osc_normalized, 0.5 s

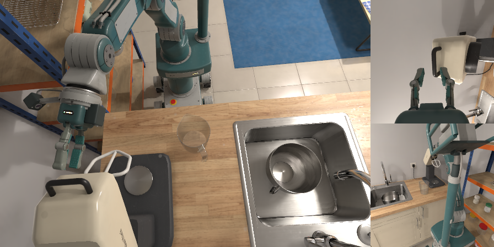R 709 -165 1418, 95 -22 -21, -21 0 -98, 32. Base. Camera 793 57 1775, -35 -4 -93, 8 99 -7

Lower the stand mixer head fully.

[0.183, -0.053, -0.059, 0.000, 0.000, 0.000, 0.09, 0.000, 0.000, 0.000]
